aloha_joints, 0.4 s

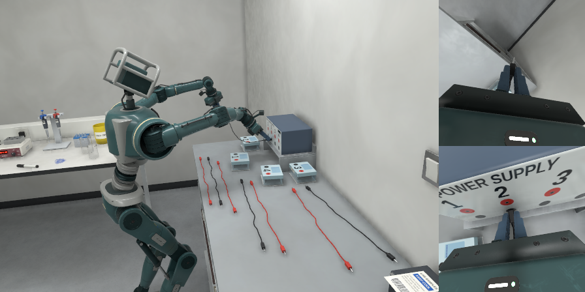R joints 100 6 -117 54 68 -63 -98, 718 -115 119, 64 -27 -72, -38 -92 1, 11. L joints 103 35 -97 54 89 -81 -60, 661 320 193, 31 5 -95, 93 17 32, 11. Torso joints 366. Base. Camera -402 -1605 765, 45 82 -34, 86 -50 -6
[1.803, 0.608, -1.686, 0.950, 1.559, -1.411, -1.047, 0.10, 1.742, 0.101, -2.046, 0.941, 1.193, -1.095, -1.707, 0.10, 0.366, 0.000, 0.000, 0.000]

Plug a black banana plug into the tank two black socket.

[1.803, 0.608, -1.686, 0.951, 1.559, -1.411, -1.047, 0.00, 1.743, 0.102, -2.046, 0.943, 1.193, -1.096, -1.707, 0.21, 0.366, 0.000, 0.000, 0.000]
